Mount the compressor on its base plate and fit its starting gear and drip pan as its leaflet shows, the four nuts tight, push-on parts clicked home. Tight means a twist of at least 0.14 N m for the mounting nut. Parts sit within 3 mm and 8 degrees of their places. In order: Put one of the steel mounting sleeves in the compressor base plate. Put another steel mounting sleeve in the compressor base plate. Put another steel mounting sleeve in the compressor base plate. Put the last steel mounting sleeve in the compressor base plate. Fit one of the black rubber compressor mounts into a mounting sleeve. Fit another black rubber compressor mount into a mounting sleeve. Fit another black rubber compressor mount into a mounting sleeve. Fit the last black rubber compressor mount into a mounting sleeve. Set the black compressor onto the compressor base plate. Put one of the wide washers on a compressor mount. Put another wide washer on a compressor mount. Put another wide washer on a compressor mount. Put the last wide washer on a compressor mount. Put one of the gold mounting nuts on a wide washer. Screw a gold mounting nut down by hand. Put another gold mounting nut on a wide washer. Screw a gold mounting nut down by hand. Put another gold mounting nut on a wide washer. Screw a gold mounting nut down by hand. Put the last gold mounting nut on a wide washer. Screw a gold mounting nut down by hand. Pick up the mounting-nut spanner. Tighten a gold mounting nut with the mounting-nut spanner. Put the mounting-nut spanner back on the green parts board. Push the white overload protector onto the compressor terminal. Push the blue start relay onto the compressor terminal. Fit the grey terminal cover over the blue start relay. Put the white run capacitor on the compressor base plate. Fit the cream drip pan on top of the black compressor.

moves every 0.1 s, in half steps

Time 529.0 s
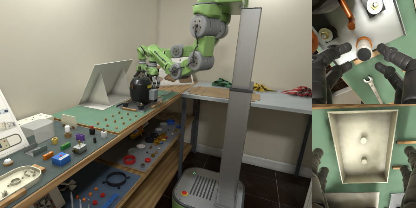C517 R474588685500600500591500458126t518426647i518574646m482574647r482426647e543521649 L495585624498600500442499581040t518528646i518472646m482472646r482528647e538545563

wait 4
R503498497
L501498497
hold
hold
R501516497498498501500
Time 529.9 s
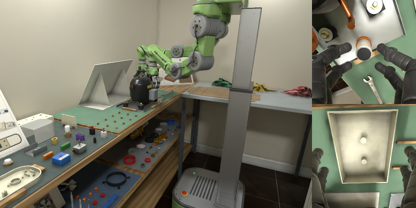C517 R474588685500600500591500458126t518426647i518574646m482574647r482426647e543521649 L495585624498600500442499581040t518528646i518472646m482472646r482528647e538545563

R500536496
R500544496
R500538496501500502500
R501522497
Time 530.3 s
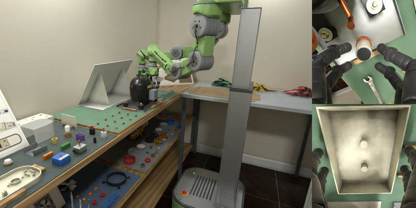C517 R473597685500600499591500459126t518426647i518574646m482574647r482426647e542524650 L495585624498600500442499581040t518528646i518472646m482472646r482528647e538545563

hold
hold
hold
Rt500503500i500497500m500497500r500503500
Rt500509500i500491500m500492500r500508500
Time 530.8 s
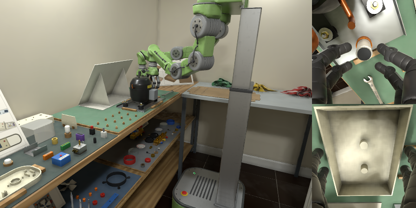C517 R473597685499600500591500459126t518426647i518573646m482573647r482427647e542525650 L495585624498600500442499581040t518528646i518472646m482472646r482528647e538545563

Rt500512500i500488500m500488500r500512500
Rt500510500i500489500m500489500r500511500
Rt500507500i500501500m500496500r500504500
Rt500500501i500492502m500493502r500507502
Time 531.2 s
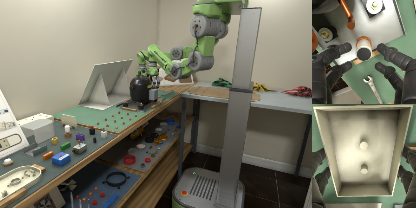C517 R473597685500600499591500459113t518436647i518565646m482565646r482436646e542525650 L495585624498600500442499581040t518528646i518472646m482472646r482528647e538545563

Rt500510503i500475503m500478503r500522503
Rt500520504i500460501m500462502r500536502
Rt500524503i500460500m500461501r500540501
Rm500463501
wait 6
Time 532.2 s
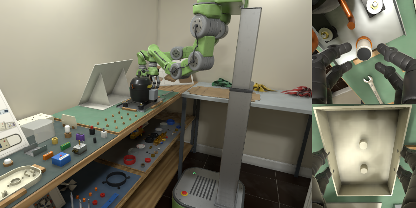C517 R473597685499600500591500458110t518436648i518562647m482562647r482436647e542525650 L495585624498600500442499581040t518528646i518472646m482472646r482528647e538545563

R505480496 L501470497
R511460491 L501440497
R530448473 L501410497
R551448453 L499396498
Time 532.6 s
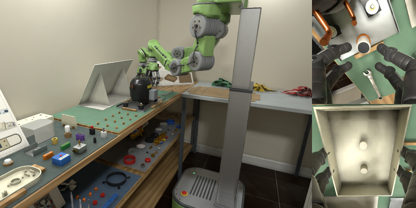C517 R476591683499600500591501458110t518436648i518562647m482562647r482436647e546526647 L495574624498600500442499581040t518528646i518472646m482472646r482528647e537538564

R564446438 L485398511
R568444432 L467416524
R563444430 L448442526
R553442428 L435464516
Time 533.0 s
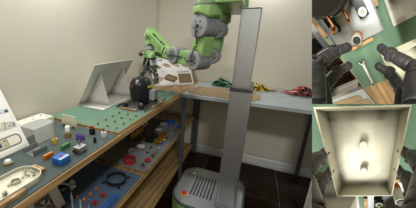C517 R490579669498600500591502458110t518436648i518562647m482562647r482436647e560529638 L489556628499600499442500581040t518528646i518472646m482472646r482528647e531522570

R542436422 L424478482
R532432420 L422484443
R513428417 L425490417
R491428416 L434492407
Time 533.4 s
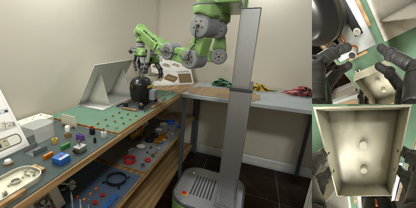C517 R496566654498600500591502458110t518436648i518562647m482562647r482436647e567524630 L472553620499600500442500581040t518528646i518472646m482472646r482528647e523518568

R462432425 L437494403
R440440435 L439498403500500500500
R426446439 L439502404
R427452436 L443502403
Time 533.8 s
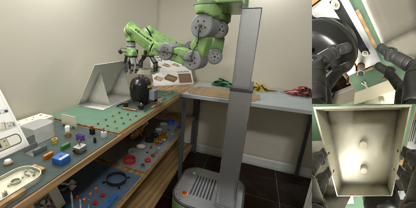C517 R484553639500600500591500458110t518436648i518562647m482562647r482436647e557514627 L459552599499600500442499581040t518528646i518472646m482472646r482528647e519517558

R438458425 L447506401
R453464411 L450510400
R470472399 L455516400
R486480395 L460526402500500500500
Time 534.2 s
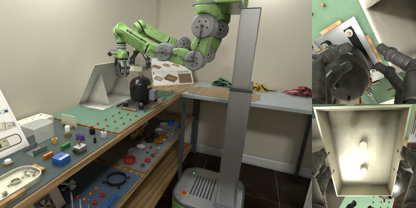C517 R473546621500600500591500458110t518436648i518562647m482562647r482436647e547508620 L447555578499600500442499581040t518528646i518472646m482472646r482528647e515518549

R501488394 L467544407
R510494395 L475562415
R519498397t500522502r500541500e509496457 L486578430497500499500
R525502403 L491586447
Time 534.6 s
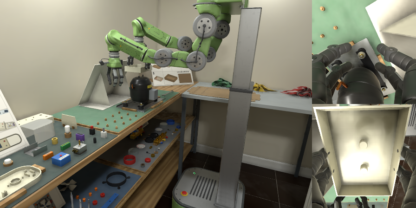C517 R474544599500600500591500458110t518436648i518562647m482562647r482436647e547507610 L441568560500600500442500581040t518528646i518472646m482472646r482528647e513526541

R525502425 L498576470
R520502447 L501556488501500502500
R513500475 L504528498
hold
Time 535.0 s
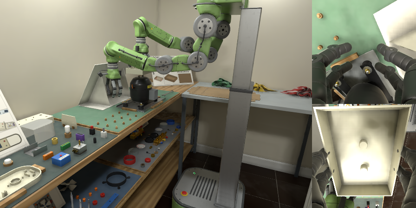C517 R478545586499600500591501458110t518436648i518562647m482562647r482437647e549508605 L440580556501600501442500581040t518528646i518472646m482472646r482528647e514533539

hold
hold
hold
hold
L503498503
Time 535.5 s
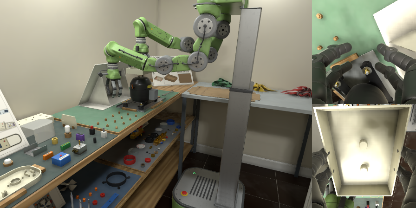C517 R478545586500600500591500459110t518436648i518562647m482562647r482437647e549508605 L440580556500600501442500581040t518528646i518472646m482472646r482528647e514534539

R503498503 L504496505
hold
hold
hold
R505504502
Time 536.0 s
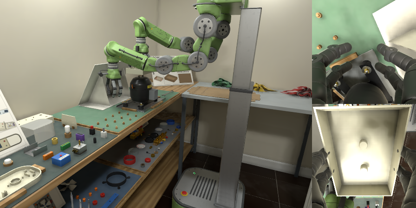C517 R478545587500600500591500459110t518436648i518562647m482562647r482437647e549508605 L441580556500600500442500581040t518528646i518472646m482472646r482528647e514534539

R505510502
R505514502e501508502
R503512501503500501500e500504500
R504514500e500506500
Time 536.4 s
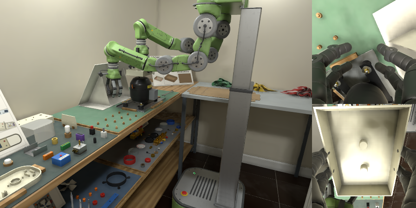C517 R478548587499600500591501459110t518436648i518562647m482562647r482437647e549510605 L441580556500600500442500581040t518528646i518472646m482472646r482528647e514533539

R504514500e500508500
R505514502
R503514503
hold
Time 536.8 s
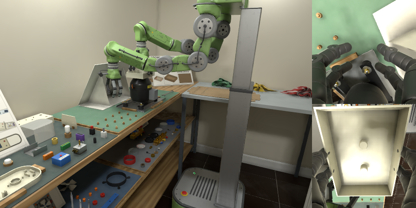C517 R478552587499600501591501459110t518436648i518562647m482562647r482437647e550512605 L441580556500600501442500581040t518528646i518472646m482472646r482528647e514534539

R503500503
hold
hold
R503504503
R503510503
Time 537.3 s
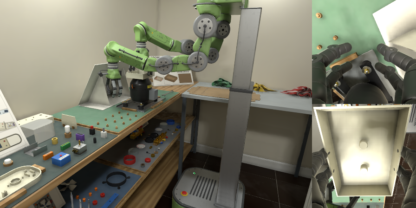C517 R478552587499600501591501459110t518436648i518562647m482562647r482437647e550513605 L441580556500600501442500581040t518528646i518472646m482472646r482528647e514534539

R503512503
R503516503
R503520503
R503524503
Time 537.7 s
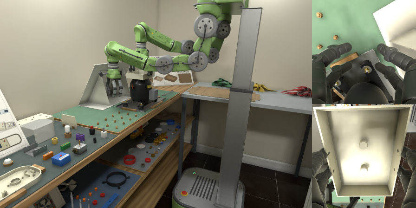C517 R478553587499600500591501459110t518436648i518563647m482562647r482437647e550513605 L441580556500600500442500581040t518528646i518472646m482472646r482528647e514534539

R503524503t500523502m500462500r500539500
hold
R503516503
R503510503
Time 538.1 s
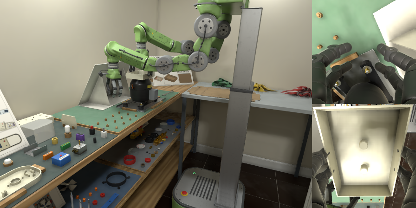C517 R478553586499600500591501459110t518437648i518563647m482562647r482437647e550513605 L441580556500600501442500581040t518528646i518472646m482472646r482528647e514534539

R503504503
R503498503
R503492503
R503488503
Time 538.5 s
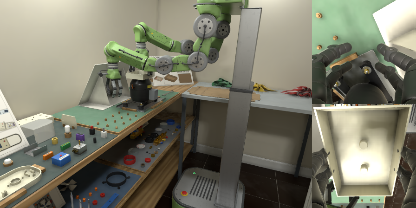C517 R478553586500600501591500459110t518437648i518562647m482562647r482437647e550513605 L440580556500600501442500581040t518528646i518472646m482472646r482528647e514534539

hold
R503488503
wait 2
R503492503t500511502i500480502m500481502r500520502
R503496503t500501500i500500501m500500501r500500501
Rt500499500i500501500m500501500r500499500
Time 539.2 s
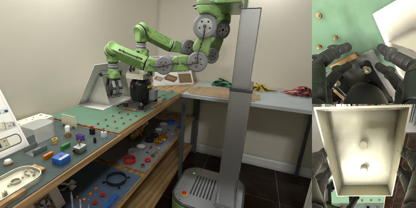C517 R478553587500600501591501459112t518436648i518563647m482563647r482436647e550513605 L440580556500600501442500581040t518528646i518472646m482472646r482528647e514534539

Rt500499500i500501500m500501500r500499500
Rt500498500i500501500m500501500r500499500
Rt500498500i500502500m500502500r500498500
Rt500492500i500509500m500509500r500492500
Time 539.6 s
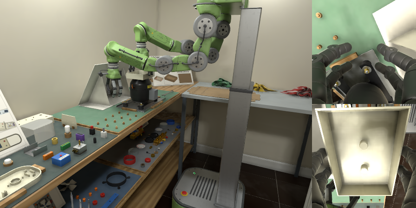C517 R478552587499600501591501458118t518432647i518567647m482566647r482433647e550513605 L441580556500600500442500581040t518528646i518472646m482472646r482528647e514534539

hold
Rt500495499
Ri500501500
R503496501 L503496497
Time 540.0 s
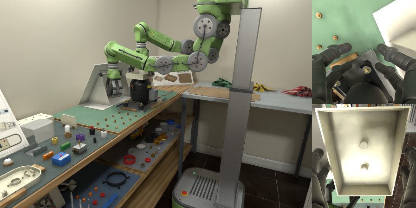C517 R478552587499600501591501459126t518426647i518574647m482574647r482426647e550513605 L441580556500600500442500581040t518528646i518472646m482472646r482528647e514534539

R505482502 L504482480
R505466502 L504468461
R504452500 L505456443
R502446499 L506450436
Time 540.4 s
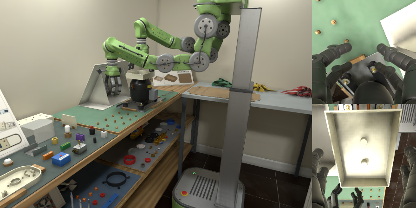C517 R478545587499600501591501459126t518426647i518574647m482574647r482426647e550508605 L441573547500600501442499581040t518528646i518472646m482472646r482528647e515531536

R502452499 L506456445
R503464501 L503466459
R503480503 L504480479
hold
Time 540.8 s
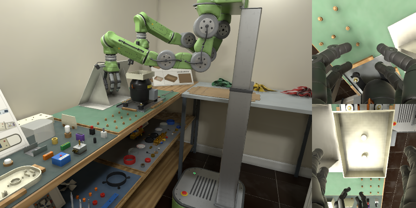C517 R478539587499600501591501459126t518426647i518574647m482574647r482426647e549502605 L441567539500600501442499581040t518528646i518472646m482472646r482528647e515526533

hold
hold
hold
hold
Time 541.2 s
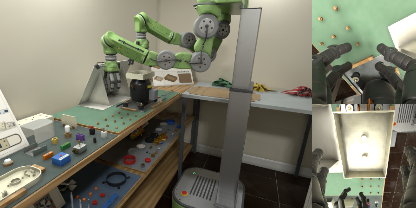C517 R478539587499600501591501459126t518426647i518574647m482574647r482426647e549502605 L441567540500600500442500581040t518528646i518472646m482472646r482528647e515526533

hold
hold
hold
hold
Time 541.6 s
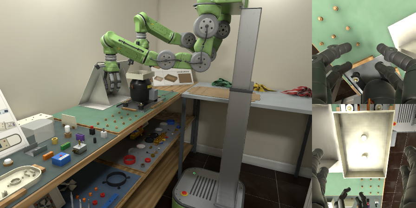C517 R478539587499600501591501459126t518426647i518574647m482574647r482426647e549502605 L441567540500600500442500581040t518528646i518472646m482472646r482528647e515526533

done
